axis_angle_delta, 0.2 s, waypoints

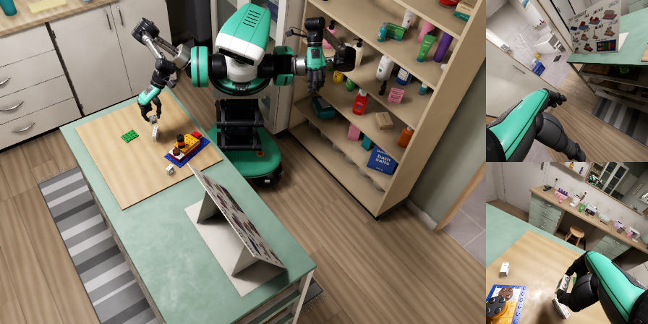R 512 -375 177, 19 8 -98, 43 -90 1, 16, tips 15 24 124, 15 65 125, 6 45 63, -10 42 56, -22 42 51. L 420 276 277, 1 0 -100, -100 0 -1, 96, tips 15 12 123, 21 -106 124, 4 -106 125, -13 -107 122, -28 -104 102. Base. Camera 1761 -91 1412, -63 5 -78, 6 100 1

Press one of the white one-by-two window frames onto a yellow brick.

right position: 0.7 6.0 0.4; rotation: 0.07 0.01 1.00 12.2; gripper: 0.1; thumb: 0.2 2.3 -0.7; index: 0.3 -2.1 -0.8; middle: 0.0 0.0 0.0; ring: 0.0 -0.1 0.1; little: 0.0 0.0 0.0
left position: 0.0 0.0 0.0; rotation: -0.76 0.64 0.08 0.1; thumb: 0.0 0.0 0.0
base: 0.0 0.0 0.0
